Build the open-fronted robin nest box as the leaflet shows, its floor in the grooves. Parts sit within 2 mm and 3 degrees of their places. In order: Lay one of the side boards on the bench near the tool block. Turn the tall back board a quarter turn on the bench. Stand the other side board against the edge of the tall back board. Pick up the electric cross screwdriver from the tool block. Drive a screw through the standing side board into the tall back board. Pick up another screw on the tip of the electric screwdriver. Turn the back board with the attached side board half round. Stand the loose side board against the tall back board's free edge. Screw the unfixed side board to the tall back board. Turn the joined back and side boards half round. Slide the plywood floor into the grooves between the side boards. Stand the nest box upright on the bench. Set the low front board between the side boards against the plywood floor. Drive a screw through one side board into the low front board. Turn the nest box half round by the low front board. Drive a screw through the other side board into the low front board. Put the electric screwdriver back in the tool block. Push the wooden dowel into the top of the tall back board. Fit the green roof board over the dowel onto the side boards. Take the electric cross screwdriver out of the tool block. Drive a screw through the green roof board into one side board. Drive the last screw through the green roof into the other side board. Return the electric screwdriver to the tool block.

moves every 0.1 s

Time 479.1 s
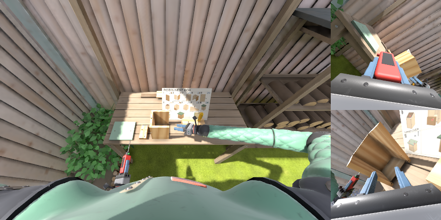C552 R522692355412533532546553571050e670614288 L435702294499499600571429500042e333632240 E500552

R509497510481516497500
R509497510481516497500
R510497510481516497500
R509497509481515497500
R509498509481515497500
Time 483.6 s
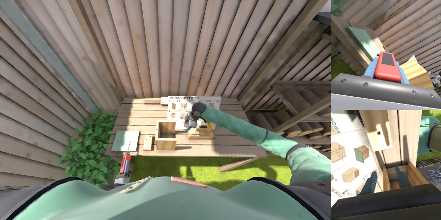C552 R540685350479598499501500400050e659633283 L435703294499499600571429500042e333632240 E500552

hold
R501496499500500500540 L501498498
R499487506500501500540
R496476515499502499540
R493465523498503498540
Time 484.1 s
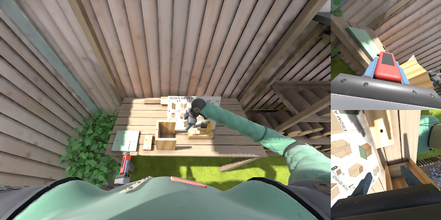C552 R539678354480598499499499400089e657633287 L435702294499499600571429500042e333632240 E500552

R492458528498504497531
R491455530498504498500
R491456532498503498500e480491539
R489462536498503498500e476490541
R486466541499503498500
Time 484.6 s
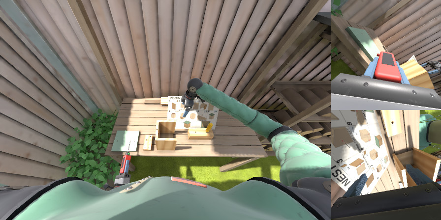C552 R534657372484599496492495400110e647629305 L435703294499499600571429500042e333632240 E500552

R483475545499501498500
R481483547
R480490549500500499500
R480495549500500499500
R479498550500499499500e462491535
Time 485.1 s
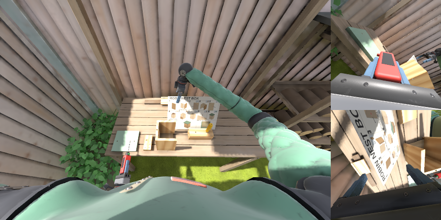C552 R523651397486599494492493401110e630627323 L435703294499499600571429500042e333632239 E500552

R479500551e461488535
R480503551501499500500
R480507550501499500500
R481516547501498500500
R482525544502498501500
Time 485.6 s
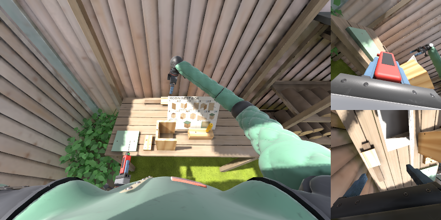C552 R513654421487599494495493400110e610621338 L436702293499499600571429500042e334632239 E500552

R485535539503498502500
R489541531504498503500e471504508
R492546526504498504500e474507504
R493549522504498504500e474510502
R494551519504498503500e472512501
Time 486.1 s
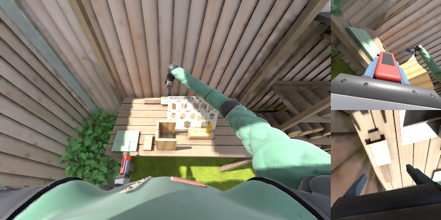C552 R505679439481598498499497400110e596624341 L436702293499499600571429500042e334632239 E500552

R494551517504498503500e471511501
R497538510
R500524503
R502514499501500501500
R502508498
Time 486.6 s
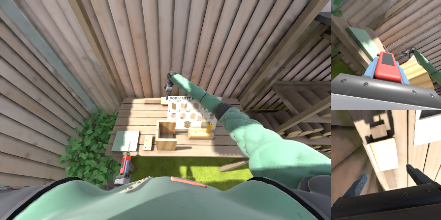C552 R504694443479598500501500400110e589628340 L436702293499499600571429500042e334632239 E500552

R502505499
R501504499
R500504499
R500503499
hold
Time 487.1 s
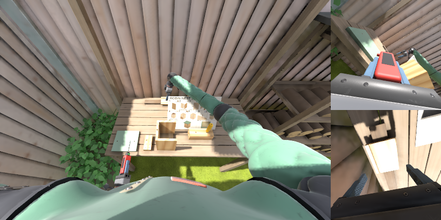C552 R504697443479598500501500400110e588629340 L436702293499499600571429500042e334632239 E500552

hold
hold
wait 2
Re498488509
Re504477515
Re505473517
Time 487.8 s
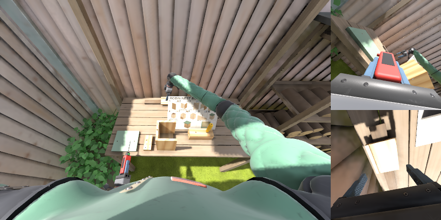C552 R504697443479598500501500400110e590625342 L436702293499499600571429500042e334632239 E500552

Re503473516
Re501473516
Re499473516
Re497474515
Re495473515
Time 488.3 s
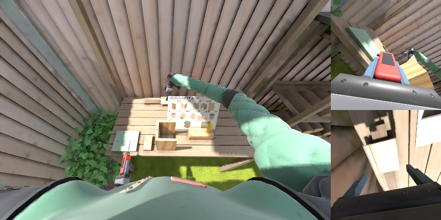C552 R504697443479598500500500400110e595611349 L436702293499499600571429500042e334632239 E500552

Re493473514
Re491474514
Re490475513
Re489482510
hold
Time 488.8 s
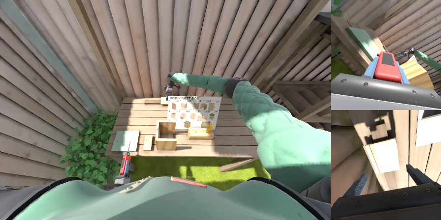C552 R504697443479598500500500400110e595596355 L436702293499499600571429500042e334632239 E500552

hold
hold
hold
R502505499
R503512499
R504519498500500499500
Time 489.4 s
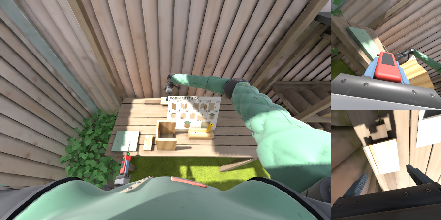C552 R504699443479598500501500400110e594597355 L436702293499499600571429500042e334632239 E500552

R504523499
R503522499e481514499
R503520499
R502516499
R501515498
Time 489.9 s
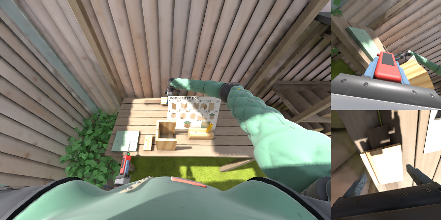C552 R505711443479598500501500400110e590603354 L436702293499499600571429500042e334632239 E500552

R501512499
R501509499
R501505499
hold
hold
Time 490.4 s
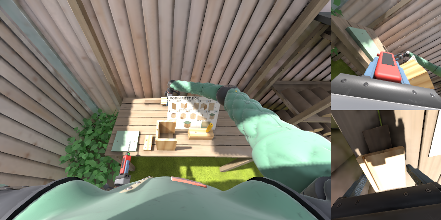C552 R506716443479598500501500400110e587606353 L436702293499499600571429500042e334632239 E500552

R500498498500501500470
hold
R501498499
hold
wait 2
R501497499
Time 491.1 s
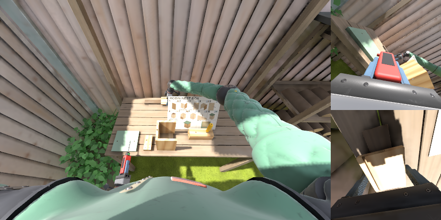C552 R505716443480598500500500400100e587606353 L436702293499499600571429500042e334632239 E500552

R501492499
R501485499
R501478499
R501475498e501489504
R501482498e498492504
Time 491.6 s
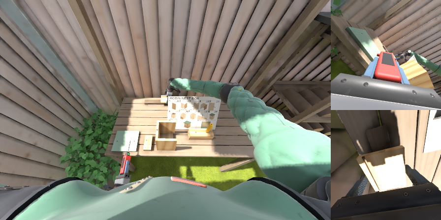C552 R505709443480598500500500400100e591602354 L436702293499499600571429500042e334632239 E500552

hold
hold
hold
R497485494497496501500
R492471488493492501500
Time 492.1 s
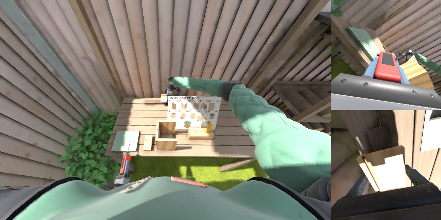C552 R505705442479598498502498400100e592600354 L436702293499499600571429500042e334632238 E500552

R488458484489488501500
R485451480487485502500e484483509
R484446479486484502500
R485446479486484502500
R487446477486485502500
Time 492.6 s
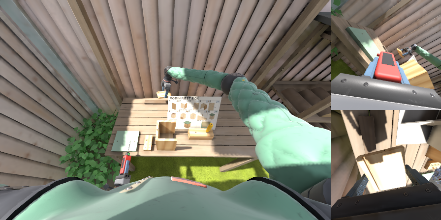C552 R498684434480595474524479405100e589591358 L436702293499499600571429500042e334632239 E500552

R490445476487486503500e486484508
R496447473490489504500e500482505
R503450470494493504500
R513454467499498505500
R521459465504503506500
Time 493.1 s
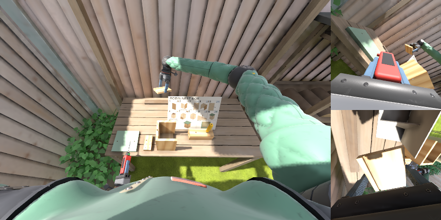C552 R496656419481588456543468416100e599582358 L436703293499499600571429500042e334632238 E500552

R529467465508508507500
R533474466511512507500e568493473
R536482466513514507500e570492467
R537487465514515506500
R537493462513514505500
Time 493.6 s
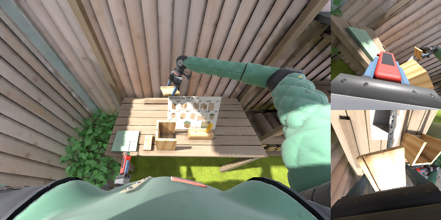C552 R512644402465592481528491404100e636576343 L435702293499499600571429500042e333632239 E500552

R536497459511513503500
R533504458508511501500
R531509457506510499500e535499467
R528516456503508497500e528499472
R525520454501506495500
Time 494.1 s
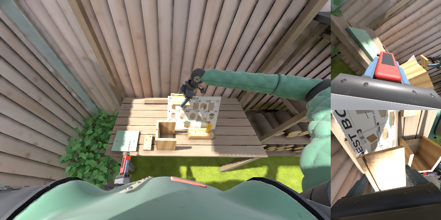C552 R529647381462593502508505400100e660575323 L435702294499499600571429500042e333632239 E500552

R522524454499504493500
R521527454498503492500
R520528454497503492500e510507486
R520527455497503493500e509506486
R516523461498503494500e507506489
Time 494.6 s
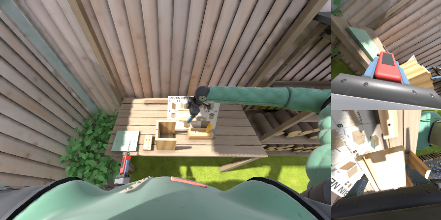C552 R539660360474596502502502400100e668578313 L435702294499499600571429500042e333632240 E500552

R513518469498502495500
R507509483
R503502494
hold
hold
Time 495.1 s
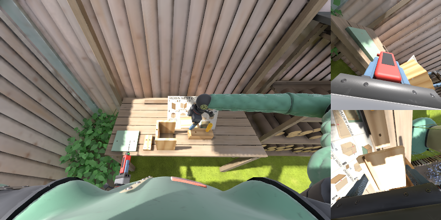C552 R543667350479598500500500400100e670580311 L435702294499499600571429500042e333632240 E500552

hold
hold
hold
R499498499
hold
hold
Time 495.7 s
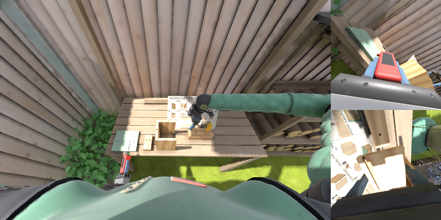C552 R543667350479598500500500400100e669580311 L435702294499499600571429500042e333632240 E500552

hold
B496498500
B485493500
B471486500
B460480500
